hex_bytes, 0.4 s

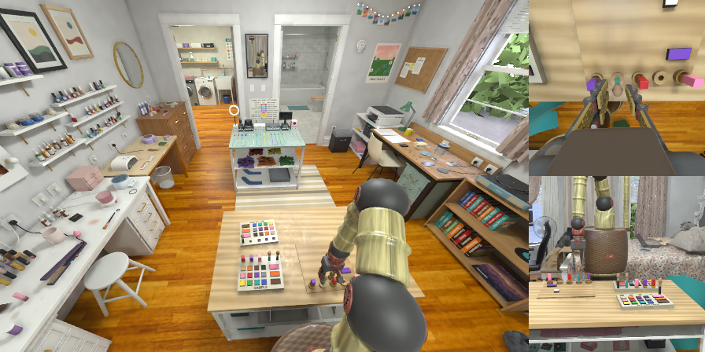R 321 986 403, 0 100 -1, 100 0 9, 35. Base. Camera 1092, 0 61 79, 100 0 0

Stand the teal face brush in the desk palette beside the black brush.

800800800800800800EA3800800800
